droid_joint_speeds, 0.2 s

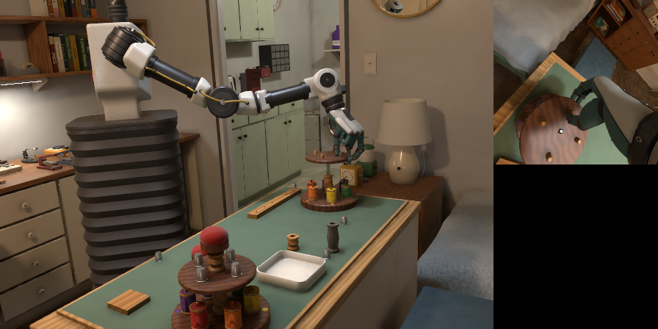R joints 52 7 48 -10 -83 37, 635 -333 168, -20 16 -97, 71 -66 -25, 29, tips 15 25 125, 24 69 125, 6 69 125, -11 43 56, -22 42 50. Torso joints 446. Base. Camera 146 -1586 479, 15 96 -24, 98 -17 -7

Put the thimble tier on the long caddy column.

[-0.02, 0.00, -0.05, 0.00, 0.07, 0.01, 0.85, 0.000, 0.000, 0.000, 0.000, 0.000, 0.000, 0.000, 0.000, 0.000, 0.000, 0.000, 0.000, 0.000, 0.000, 0.000, 0.000, 0.000, 0.000, 0.00]
